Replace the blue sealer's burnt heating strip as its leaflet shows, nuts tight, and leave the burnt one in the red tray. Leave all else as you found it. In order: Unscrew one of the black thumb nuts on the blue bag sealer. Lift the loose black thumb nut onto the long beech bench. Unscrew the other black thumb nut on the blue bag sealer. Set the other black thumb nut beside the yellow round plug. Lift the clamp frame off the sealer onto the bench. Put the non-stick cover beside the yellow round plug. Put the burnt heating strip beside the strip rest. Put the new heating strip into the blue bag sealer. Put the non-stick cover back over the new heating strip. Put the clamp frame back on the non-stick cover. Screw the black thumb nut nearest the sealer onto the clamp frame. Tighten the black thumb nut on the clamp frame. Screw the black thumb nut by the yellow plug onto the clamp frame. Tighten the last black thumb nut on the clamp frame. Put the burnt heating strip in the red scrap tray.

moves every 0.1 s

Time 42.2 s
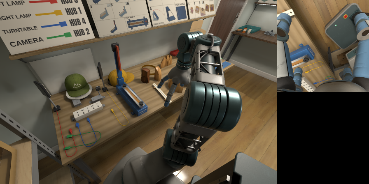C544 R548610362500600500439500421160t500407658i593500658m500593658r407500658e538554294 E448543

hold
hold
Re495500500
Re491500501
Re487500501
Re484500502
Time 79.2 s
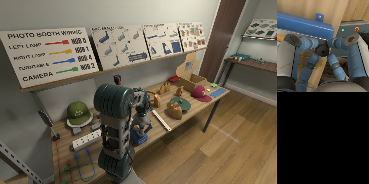C533 R505664378500600500506500400032t500474657i526500657m500526658r474500657e482558323 E448533

Rt500504500i496500500m500494500r504500500
R500500500500497500500t500504500i496500500m500495500r504500500
R500500500500479500500t500504500i496500500m500499499r504500500
R500500500500457500500t500499500i495500500m500500499r504500500
R500500500500445500500t500502499i497500499m500494498r502500499
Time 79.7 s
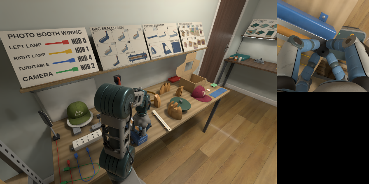C533 R505664378500600500536500407026t500478658i522500658m500523658r478500658e483558323 E448533

R500500500500443500500t500508496i489500495m500485494r511500495
R500500500500443500500t500514494i481500490m500478490r519500490
R500500500500442501500t500515493i478500488m500476488r522500488e510500497
R500500500500442501500
R500500500500442500500
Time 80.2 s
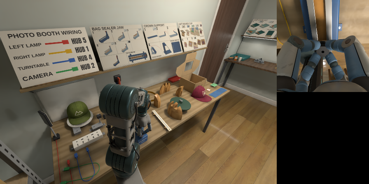C533 R505664378500600500599500485022t500479657i521500657m500520657r479500657e487558322 E448533

R500500500500443500500
R500500500500443500500
R500500500500443501500
R500500500500442501500
R500500500500442500500
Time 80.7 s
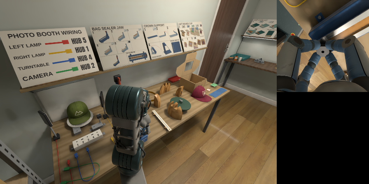C533 R505664378500600500562500579022t500479657i521500657m500521657r479500657e491557321 E448533

R500500500500443500500
R500500500500443500500
R500500500500442500500
R500500500500442500500
R500500500500443500500e517499499
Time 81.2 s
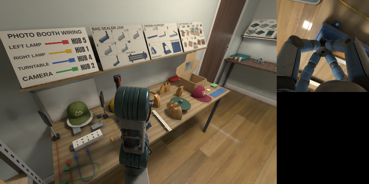C533 R505664378500600500462500592022t500479657i521500657m500521657r479500657e497558319 E448533

R500500500500443500500
R500500500500443500500
R500500500500443500500
R500500500500442500500
R500500500500442500500
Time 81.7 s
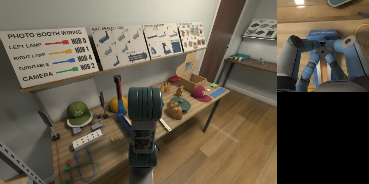C533 R505664378500600500401500512022t500479657i521500657m500520657r479500657e505558319 E448533

R500500500500443500500
R500500500500443500500
R500500500500443500500
R500500500500443500500
R500500500501445500500
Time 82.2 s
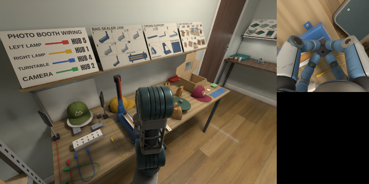C533 R505664378500600499440500420022t500479657i521500657m500521658r479500657e512557320 E448533

R500500500501464501500
R500500500500486501500
hold
R500500500500500500500
hold
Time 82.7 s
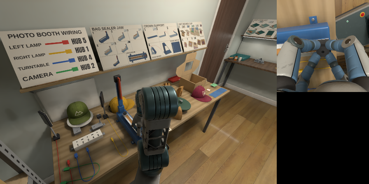C533 R505664378499600500469500405022t500479657i521500657m500521658r479500657e514557320 E448533

hold
Rt500507497i488500494m500487494r512500494
Rt500501500i499500500m500499500r501500500
Rt500498500i502500500m500502500r498500500e505501500
R499500500500503500500t500496500i504500500m500504500r496500500
R500500500500518500500t500494499i506500499m500507499r494500499
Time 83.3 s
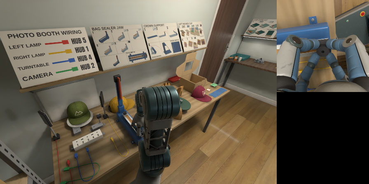C533 R504664378499600500464500407029t500476657i524500657m500524658r476500657e515557320 E448533

R499500500500535500500t500494500i506500500m500507499r494500500
R500500500500543500500t500497500i504500500m500504499r497500500
R500500500500545500500t500499501m500501500
R500500500499545500500
R500500500499542500500
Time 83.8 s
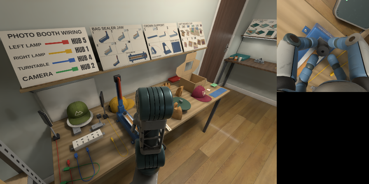C533 R505664378499600500409499459038t500472658i529500657m500529657r472500657e511557319 E448533

R500500500500526500500
Rr500500501
R500500500500501500500
hold
hold
Rt500505500i496500500m500495500r506500500
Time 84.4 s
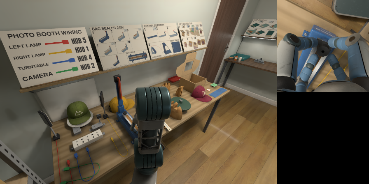C533 R505664378499600500404499474038t500472658i529500657m500529657r472500658e510557319 E448533

hold
Rt500505500i496500500r506500500
R500500500500497500500t500506500i496500500m500495500r506500500
R500499500500481500500t500505500i496500500m500495500r506500500
R500498500500464500500t500500499i496500500r501500499
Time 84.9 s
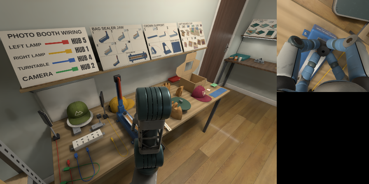C533 R505663378499600500407499463025t500478658i524500657m500522658r479500659e510557319 E448533

R500498499500456500500t500504498i496500498m500496498r506500497
R500498500500457500500t500510495i488500494m500487493r515500492
R500499500500473500500t500516493i480500490m500480489r523500488
R500500500501490500500t500516492i479500489m500478488r524500487
hold
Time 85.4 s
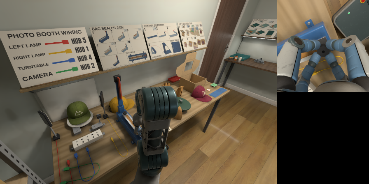C533 R505663378500600500442500419022t500480657i522500657m500521657r480500657e514557319 E448533

hold
hold
R500493500499502500500
R501487502499506500500
R504491513500516500500
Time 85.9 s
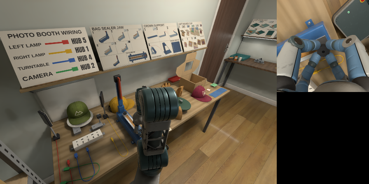C533 R505660378500600500439499421022t500480657i522500657m500521657r480500657e514557318 E448533

R508500526500525500500
R511510537499528500500
R512517544500529500500
R513523547500530500500
R513525548501529499500
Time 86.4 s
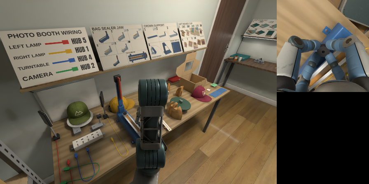C533 R510666398499600499408499460022t500480657i522500657m500521657r480500657e511560339 E448533

R512526546501528499500
R510525542501526499500
R508524534501524500500
R507522527502522500500
R504520517502518500500
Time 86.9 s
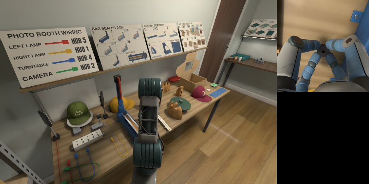C533 R515679417499600499400499506022t500480657i522500657m500521657r480500657e512571360 E448533

R502519508501514499500
R500516502
R500512501501502500500
R500507500
hold
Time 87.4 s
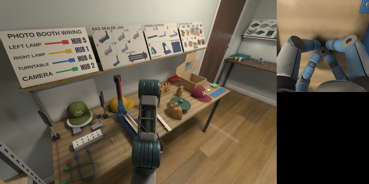C533 R516686420499600500402499519022t500480657i522500657m500521657r481500657e512575365 E448533

hold
Rt500511495i484500492m500484492r517500492
Rt500504499i494500498m500494498r506500498
Rt500499500i501500500m500501500r499500500
R500500500t500497500i503500500m500503500r497500500
Rt500495499i505500499m500505499r495500499
Rt500492500i508500500m500508500r490500500
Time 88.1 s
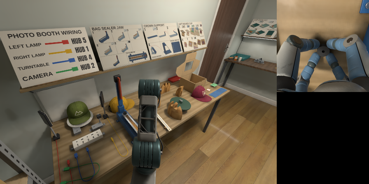C533 R516686420500600500402500518028t500476657i525500657m500524657r478500657e512574365 E448533

Ri506500500m500506500r491500500
Rt500496500i502500500r495500500
Rt500499500
Ri499500500
R500498500
R500492500
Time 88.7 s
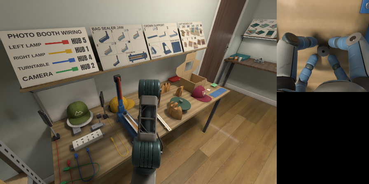C533 R516686420499600500402499518041t500470657i530500657m500530657r470500657e512574365 E448533

R500486500500503500500
R497480499501516502500
R493476498503532504500
R486473497503544506500
R479473496503550508500
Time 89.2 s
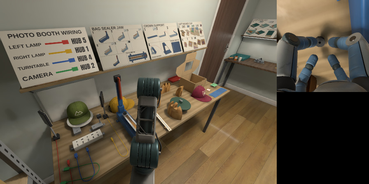C533 R513675419495600505417494556041t500470657i529500657m500530657r470500657e510569358 E448533

R473474495503552509500
R471475494502553510500
R469475494501553512500
R469476495500553513500
R469478495499552515500
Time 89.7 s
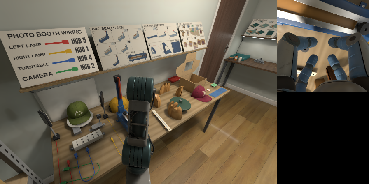C533 R497662417487598517501483598041t500470657i529500657m500530657r470500657e501562344 E448533

R469480496498552516500e487493479
R471483498497552517500e488494482
R473487501497550517500e487496486
R477497507497543516500
R483506511497535513500
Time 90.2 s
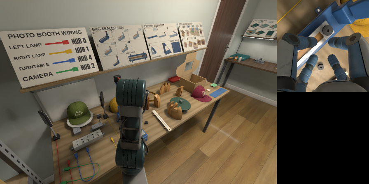C533 R482655417480594529581499559041t500470657i529500657m500530657r470500657e494559336 E448533

R491507509498520508500
R497502504500507503500
hold
hold
hold
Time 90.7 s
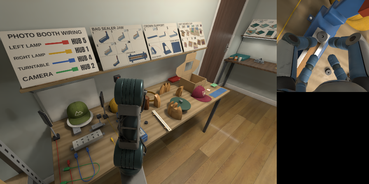C533 R480656420479593531590506543041t500470657i529500657m500530657r470500657e493560337 E448533

R497504503t500505500i496500500m500496500r505500500
R495507507
R494509509t500505500m500496500
R494508508t500504500i496500500m500496500r505500500
R493509509t500503500m500496500
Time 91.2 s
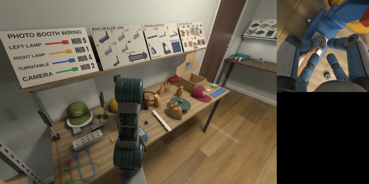C533 R478660423479593531590506543030t500476657i525500657m500525657r475500657e492561342 E448533

R493512510501496499500t500503499i496500499m500496499r505500499
R495508508505478493500t500510496i486500494m500486494r514500494
R499503504510459486500t500503499i497500499m500497499r504500499
R501503502513448482500t500506498i495500498m500495498r509500496
R503504502513446481500i498500499m500498499r510500495
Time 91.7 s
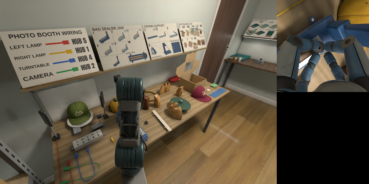C533 R475661426478592531557487581020t500478656i517500654m500517655r478500657e493562346 E448533

R504506502513446481500t500507498i496500498m500496498r511500495
R505506504513446481500t500506498i496500498m500495498r508500497
R504506505514446481500t500505498i496500498m500495498r505500498
R505506506514446481500t500495503i508500505m500508505r490500505
R503505506514446481500t500494504i509500505r489500505
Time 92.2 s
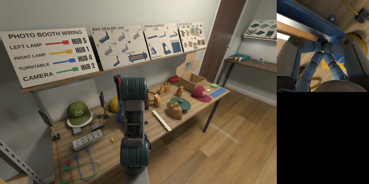C533 R476662425478593530458464583011t500483654i514500653m500513653r487500653e496562346 E448533

R499503503514445482500t500492504m500509504
R499504500513445482500t500496502i508500504
R502505499513445481500t500500501i509500505
R504506499513446480500t500502499i511500505
R506507499513446480500i513500506
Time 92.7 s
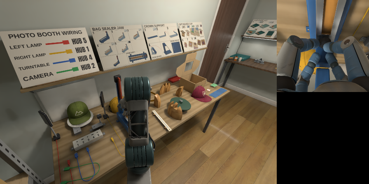C533 R474661426478592531403477497026t500477658i514500653m500522657r478500657e499562346 E448533

R508507500512446481500i515500507
R509506501512447481500i517500508
R511506502513447481500i520500509
R506505502513446481500i522500509
R504506500513446481500i524500510m500499500
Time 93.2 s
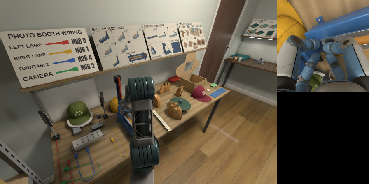C533 R475661426478592531450516415027t500478657i514500654m500524658r478500657e502563347 E448533

R505507499512449482500i525500509
R510504496507468487500i525500508
R511500495503488494500i513500503m500498500
R505498496i492500497m500500501
Ri486500495m500500501
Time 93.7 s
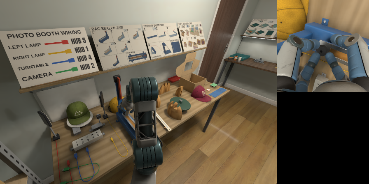C533 R477660424479593531499531405024t500478657i534500662m500521657r478500657e504562344 E448533

R500500499i488500496
Rm500501500
Ri497500499
R500499500497512504500
R500500500492533511500
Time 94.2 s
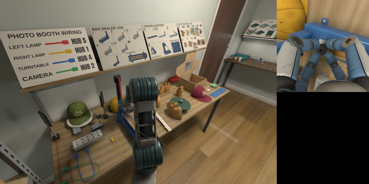C533 R477660424479593531492530405025t500478657i523500658m500522657r478500657e504562344 E448533

R500500500489548516500
R500500500488554518500
R500500500488555518500
R500500500487554518500
R500500500487554519500
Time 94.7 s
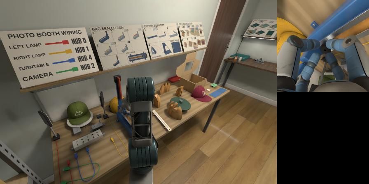C533 R477660424479593531413496451025t500478657i523500658m500522657r478500657e501561344 E448533

R500500500487554519500e498500500
R500500500487554518500
R500500500487554518500
R500500500488554518500
R500500500488554518500
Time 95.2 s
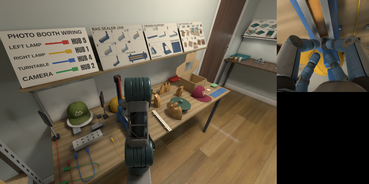C533 R477660424478593531420465548025t500478657i523500658m500522657r478500657e499561343 E448533

R500500500487554518500
R500500500487554518500
R500500500487554518500
R500500500487555518500
R500500500488555518500
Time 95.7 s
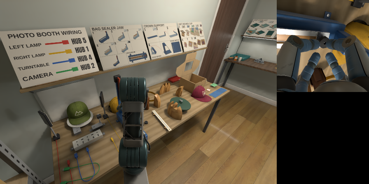C533 R477660424479593531511471595025t500478657i523500658m500522657r478500657e495561343 E448533

R500500500488554518500
R500500500488554518500
R500500500487554518500
R498502502490542514500
R496506506495521507500
